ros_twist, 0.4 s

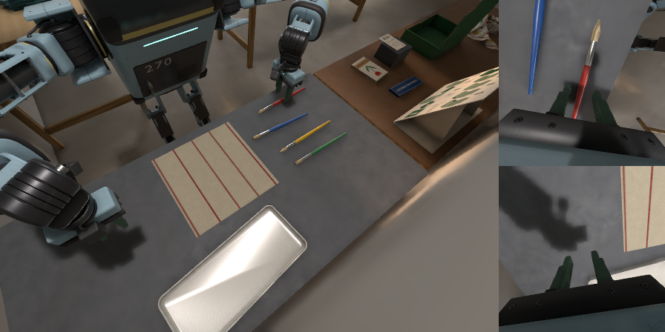R 556 -365 148, -1 1 -100, 0 100 1, 35. L 371 299 42, 0 -1 -100, -100 -3 0, 40. Base. Camera 814 -209 660, -37 31 -88, 58 81 5

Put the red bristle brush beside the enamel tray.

right_twist: {linear: {x: 0.006, y: -0.007, z: -0.004}, angular: {x: 0.00, y: 0.00, z: 0.00}}
right_gripper: {position: 0.035}
left_twist: {linear: {x: -0.002, y: 0.000, z: -0.016}, angular: {x: 0.00, y: 0.00, z: 0.00}}
left_gripper: {position: 0.040}
cmd_vel: {linear: {x: 0.000, y: 0.000}, angular: {z: 0.000}}
